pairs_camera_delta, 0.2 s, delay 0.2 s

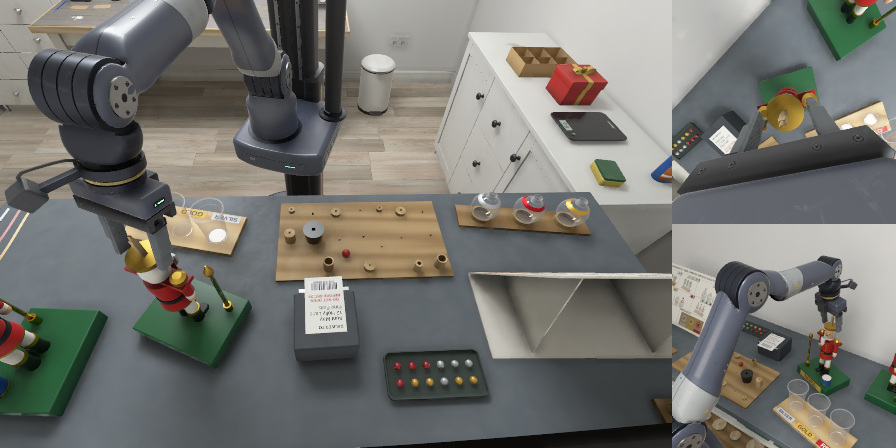R -277 40 464, -12 77 62, -94 -30 18, 63. Base. Camera 667, 3 -61 -79

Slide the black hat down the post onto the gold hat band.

position x=+20 y=-24 z=-2 rotation rx=-0.3 ry=+0.0 rz=+0.6 grip=+1
